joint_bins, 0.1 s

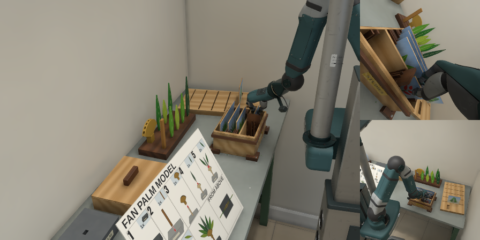R joints -56 27 141 -37 -34, 316 374 116, 44 5 -90, 11 99 11, 1, tips 15 36 125, 22 52 126, 4 52 126. Torso joints 688. Base. Camera -1001 301 833, 83 25 -50, 26 -96 -5

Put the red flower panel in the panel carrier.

128 128 128 128 128 7 128 126 128 128 130 128 128 130 128 128 128 128 128
